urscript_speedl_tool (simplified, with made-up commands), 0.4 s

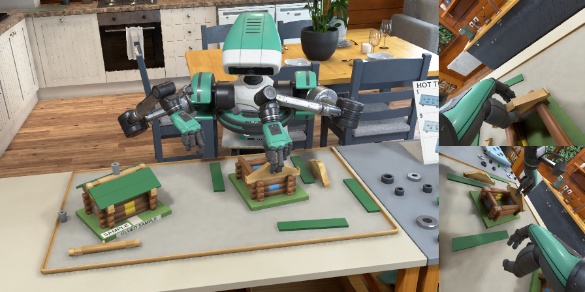R -117 684 1445, 0 100 -1, 76 -1 -66, 31, tips 15 24 124, 24 70 125, 6 70 125, -10 40 66, -22 40 59. L 136 685 1297, 0 100 0, -27 0 96, 18, tips 14 -30 124, 24 -63 125, 6 -63 125, -10 -43 56, -22 -42 51. Base. Camera 1627, -2 42 91, 100 4 0

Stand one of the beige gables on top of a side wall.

right: speedl(in_tool([0.135, 0.170, -0.040, 0.00, 0.01, -0.43]), a=5)
right: rq_move(176)
right: set_thumb([0.000, -0.005, 0.001])
right: set_index([0.000, 0.000, 0.000])
right: set_middle([0.000, 0.000, 0.000])
right: set_ring([0.000, 0.000, 0.000])
right: set_little([0.000, 0.000, 0.000])
left: speedl(in_tool([-0.079, 0.016, -0.106, 0.00, 0.00, 0.10]), a=5)
left: rq_move(188)
left: set_thumb([0.000, 0.010, 0.000])
left: set_index([0.000, -0.012, 0.000])
left: set_middle([0.000, -0.014, 0.000])
left: set_ring([0.000, 0.006, 0.007])
left: set_little([0.000, 0.004, 0.003])
set_base([0.000, 0.000, 0.000])
